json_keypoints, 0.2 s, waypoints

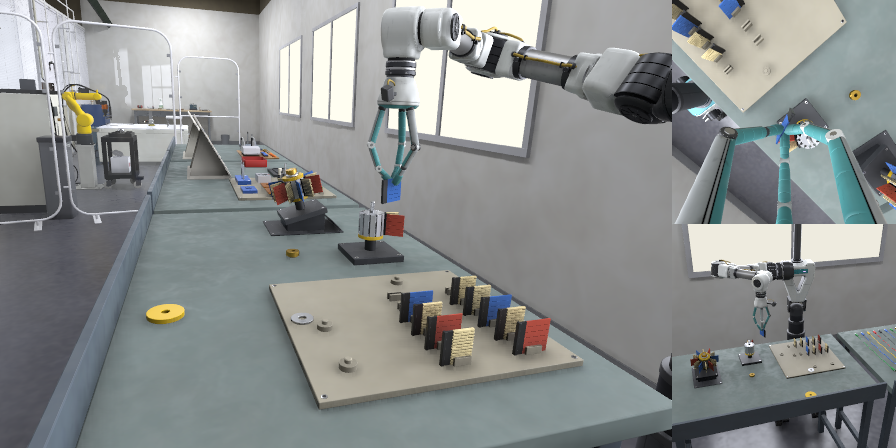R 498 -338 1032, 0 0 -100, 43 -90 0, 0, tips 0 -6 198, 4 3 199, -4 4 198. Base. Camera 809 557 1179, -20 -95 -25, -98 20 4
{"arm": {"points": [498.1, -338.0, 1152.4, 493.9, -328.7, 1032.4, 502.5, -346.7, 1032.3], "thumb": [0.0, -6.3, 198.4], "index": [3.6, 3.3, 198.7], "middle": [-4.1, 3.8, 197.8]}, "base": [0.0, 0.0, 0.000]}

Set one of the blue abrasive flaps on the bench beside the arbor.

{"arm": {"points": [483.6, -420.7, 1157.9, 475.0, -406.8, 1037.8, 490.9, -436.1, 1037.9], "thumb": [0.0, 8.6, 193.1], "index": [-13.7, -7.8, 189.6], "middle": [12.9, -7.5, 189.0]}, "base": [-0.2, 0.0, -0.001]}
